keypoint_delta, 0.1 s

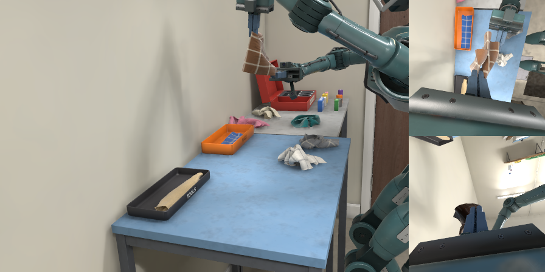R 236 193 1371, -51 -10 -86, 86 -1 -51, 3. L 157 44 1324, -6 97 25, 85 18 -49, 2. Base. Camera 499, -2 28 96, 100 7 0

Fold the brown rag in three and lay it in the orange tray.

R498468508510535492503534498 L485505487504497511512499507 B500500500
